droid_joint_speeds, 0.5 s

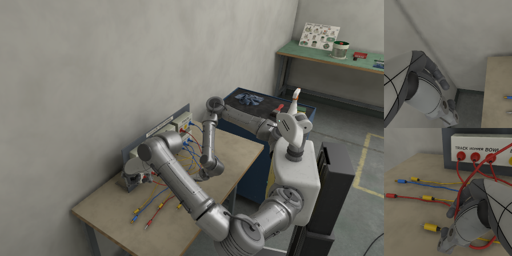R joints 92 44 -100 126 -151 66 -26, 539 -4 44, 17 56 -81, 95 -30 -1, 10, tips 17 32 122, 18 70 124, 7 47 80, -11 44 71. L joints 115 87 -80 87 -84 83 -134, 602 350 462, 5 -17 -98, -96 -29 0, 10, tips 17 -32 122, 18 -70 124, 7 -47 80, -11 -43 71. Torso joints 654. Base. Camera 245 1027 1171, 20 -81 -54, -97 -24 1

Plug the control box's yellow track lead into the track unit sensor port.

[-0.01, -0.01, 0.00, -0.01, -0.03, -0.04, -0.02, 0.91, 0.000, 0.000, 0.000, 0.000, 0.000, 0.000, 0.000, 0.000, 0.000, 0.000, 0.000, 0.000, 0.00, 0.00, 0.00, 0.00, 0.00, 0.00, 0.00, 0.90, 0.000, 0.000, 0.000, 0.000, 0.000, 0.000, 0.000, 0.000, 0.000, 0.000, 0.000, 0.000, 0.000, 0.000, 0.000, 0.000]
